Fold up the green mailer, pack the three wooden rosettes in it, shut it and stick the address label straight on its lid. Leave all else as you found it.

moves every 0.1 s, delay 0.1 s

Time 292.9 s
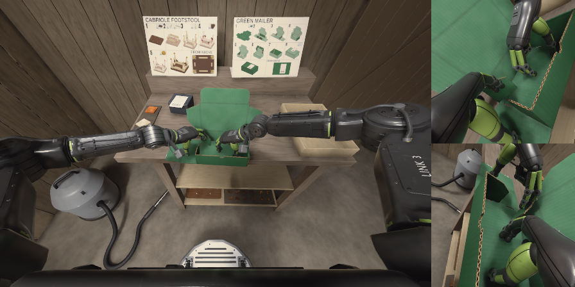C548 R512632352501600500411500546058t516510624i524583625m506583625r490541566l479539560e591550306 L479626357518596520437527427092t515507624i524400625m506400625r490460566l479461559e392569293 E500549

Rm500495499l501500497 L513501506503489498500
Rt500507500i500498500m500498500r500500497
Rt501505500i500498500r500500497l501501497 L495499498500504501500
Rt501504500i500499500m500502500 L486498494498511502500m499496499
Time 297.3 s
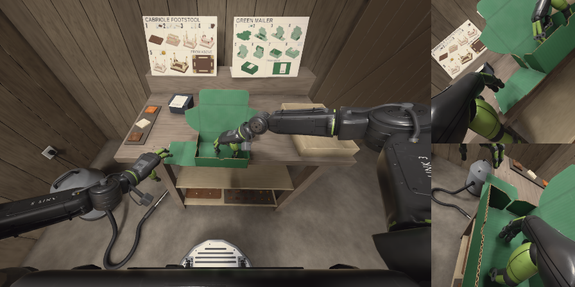C548 R512628348499600497410501544056t515511624i524583626m506583626r490540566l479539560e592546305 L446626328516590541468544416092t515507624i524400625m506399625r490460566l479461559e368567251 E500549

R507512505502508499500
R503516501
R501511499
L501499499
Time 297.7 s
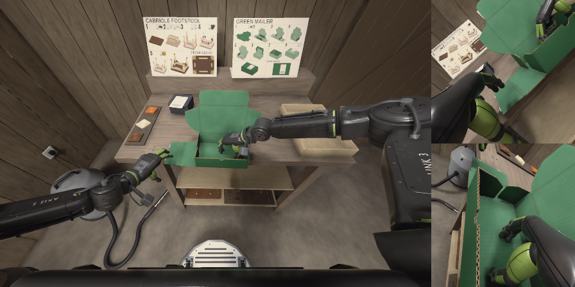C548 R514633351500600500415500553057t515510624i524582626m506582625r490540566l479539560e591547305 L446627328516590541468544416092t515507624i524400625m506399625r490460566l479461559e368568251 E500549

R502507498500500500500i499500500
hold
Rt501502501
L500500499501500500500
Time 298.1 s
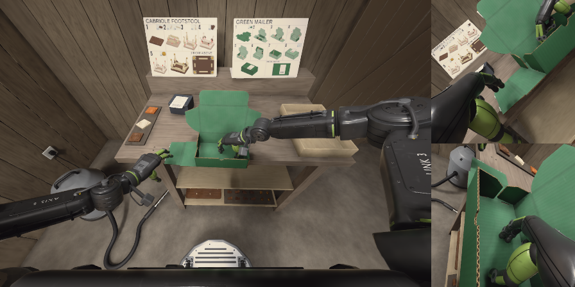C548 R514633351500600500415500553057t514510624i524582625m506582625r490540566l479539560e591547306 L446627328516590541468544416092t515507624i524400625m506399625r490460566l479461559e368568252 E500549

R503509498t501503501 L498507494506498498500
R503511498 L496514488512495496500
Rt501504500 L495517484515494495500
Rm500502500 L496517485516494495500
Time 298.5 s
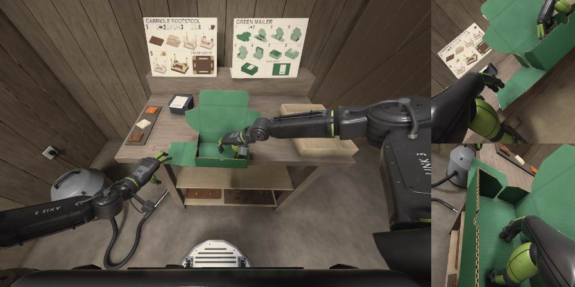C548 R514633351500600500415500553058t515510625i523582625m506582625r490540566l479539560e591547306 L445631325517584552474555421092t515507624i524400625m506399625r490460566l479461559e369572248 E500549

Ri501500500 L498519488516495496500
Rt501505500 L500523492515496496500
L503531499515498496500
L506536506515500496500e521540508
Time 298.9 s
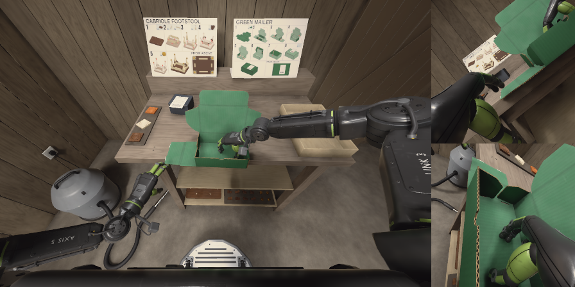C548 R514633352500600500415500553058t515510624i523583625m506583625r490540566l479539560e591547306 L443640322518568571483574434092t515507624i524400625m506399625r490460566l479461559e374586247 E500549

L508531512512500497500
Rt501505501 L508522518508500498500
Rt501506501 L508511522504500499500
L507500524
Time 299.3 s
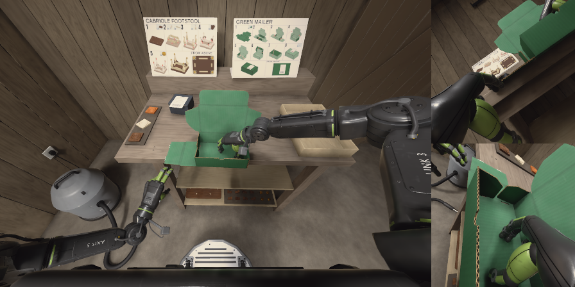C548 R514632351500600500415500553058t515510624i524582625m506583625r490540566l479539560e591547306 L446651328521554581487584447092t515507624i524400625m506399625r490460566l479461559e382598251 E500549

Rt502506500 L505485516498499501500
Rm500500501 L503473506495498501500m501500501
Rt502506500 L502467502494497502500
Rm500499501 L503466502493498502500
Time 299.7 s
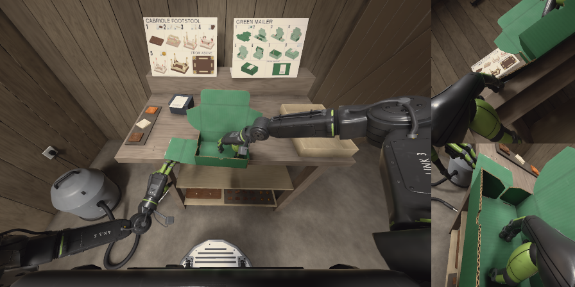C548 R514632352501600500415500553057t515511625i524583625m506583625r490540566l479539560e591547306 L448644333519558579487582444091t515507624i524400625m507401626r490460566l479461559e379594252 E500549

Rt502506500 L506467502490499502500
L509468503488499503500m499497499e490480507
L512469504486500503500i500499500
L513472505485500503500i500498500
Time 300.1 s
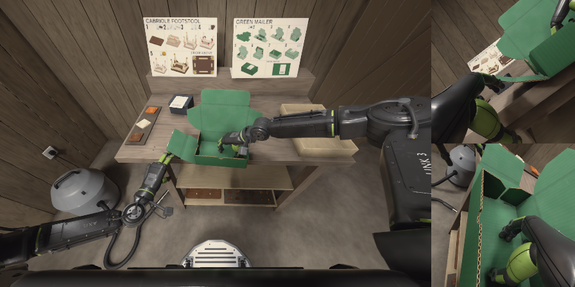C548 R514632352500600500415500553057t515511625i524582625m506583626r490540566l479539560e591547306 L451631334515570570485571431091t515507624i524402625m506399625r490460566l479461559e375585254 E500549

Rm501498500 L514473505485500503500i500497500m500501500
Rt502505500 L515474505484500503500m500501500
L518476505483500504500i500496499
L520479505482500504500t500495500i501503500m500505500
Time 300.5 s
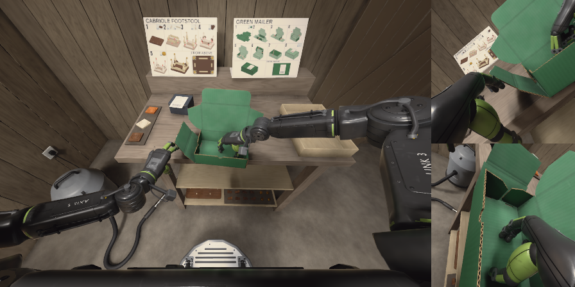C548 R514632352500600500415500553055t515512624i524582625m506583625r490540566l479539560e591547306 L457620335511585552483553417092t515507624i523400626m506400625r490460566l479461559e376581264 E500549

L520481505483502504500
L518483504485504504500t500495500i500504500m500505500
Rt503504500i499500500 L512488505488509504500t500497500i500501500
L507493506492515503500t500488501i500505500m500507500r500500498l500500498e497481508
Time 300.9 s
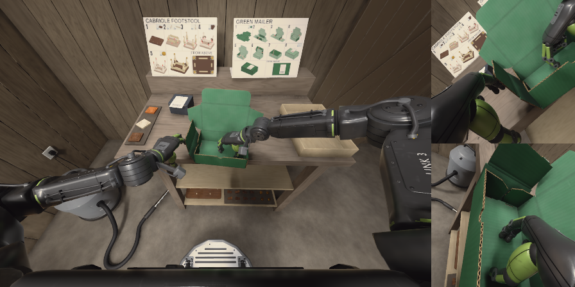C548 R514632352500600500415500553055t515512624i524582625m506583625r490540566l479539560e591547306 L464612336508595530475531408081t515501624i523405626m506405625r490460566l479461559e381577276 E500549

L504495507495517502500t499500500i500501499m501500500r500500499l501500500e495481503
L504495507495517502500m500499500r499500500
L505495507495517502500t500506499m500497500r500500501l500500501
Rt503504501 L505496507495517502500t500498499i501503500m500504500
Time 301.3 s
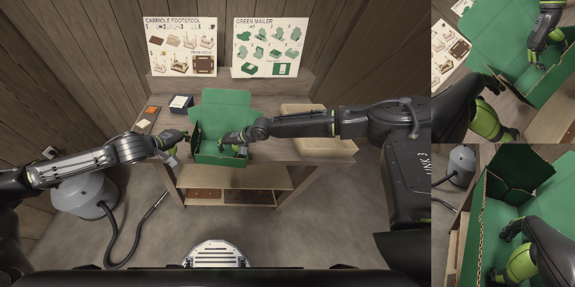C548 R514632352500600500415500553056t515512624i523582625m506582625r490540566l479539560e591547306 L466610339510598519452522415078t515499625i523407625m506406625r490460566l479461559e380569278 E500549

L505496507497517501500t501490501i500506501m500506500r500500499
Rt503503501m500499500 L504497507499517500500t501474499i500514500m500514499r500500497l500500498
L504498506500518500500t500499500i501501500m500501500r500500501l501500500
L504499506501518499500t500507499r500500501
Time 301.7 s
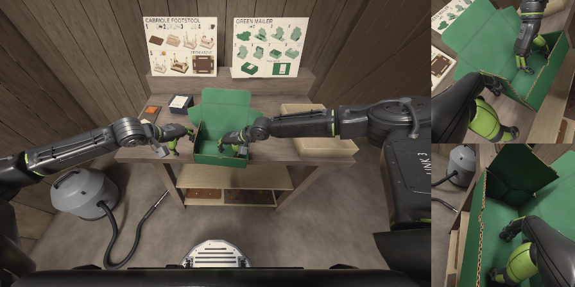C548 R514632351501600500415500553055t515512625i523582625m506582625r490540566l479539560e591546306 L468609342513598513431518430052t516483625i523417625m506416625r490460564l478461558e380566280 E500549

Rt503503500i501500500 L504498507501518499500i501492500l500500501
L504499507501518499500t500501500i501497500m500502500
L506499507501518499500
L508499507501518499500
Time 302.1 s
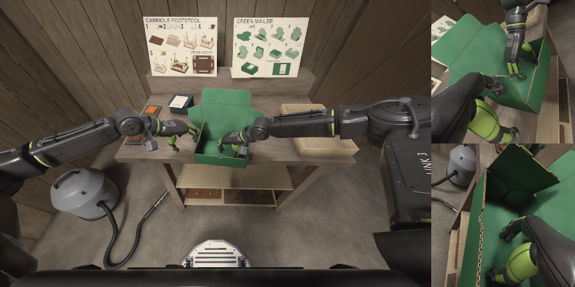C548 R514632352501600500415500553056t515512624i524582625m506582625r490540566l479539560e591546306 L469609346518598510415520451064t515493624i523416626m506413625r490460566l478461559e383566283 E500549

L510499507501518498500
L511500506500518497500i501494500
Ri500501500 L512501506500518498500i501493500e517507516
Re499503501 L512501506501518498500e519506517
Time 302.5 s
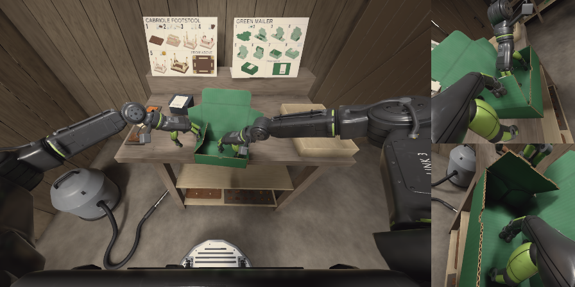C548 R514632351500600500415500553056t515511624i524582625m506582625r490540566l479539560e591546306 L473609349523597505406524475061t515491625i524418626m506415625r490460566l478461559e389569289 E500549

L512500506501518498500i501493499
L511501505500517498500
Rt504502500 L508501503500510499500
Li500496500
